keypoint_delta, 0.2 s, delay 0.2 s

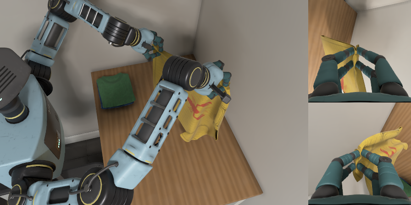R 196 534 449, 60 67 45, -54 74 -40, 0, tips 16 -5 131, 19 10 131, -19 0 129, -19 -16 130. L 19 607 685, 59 67 45, 54 -74 40, 0, tips 19 -1 129, 19 -17 129, -19 -20 129, -19 -4 128. Base. Camera 1033, 0 82 57, 100 -1 0

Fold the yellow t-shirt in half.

R500500505501496504497503500t502537469i500451451m500459454r500547461 L497500504500500502501500501t499470474i500547462m500547464r500462456 B500500497
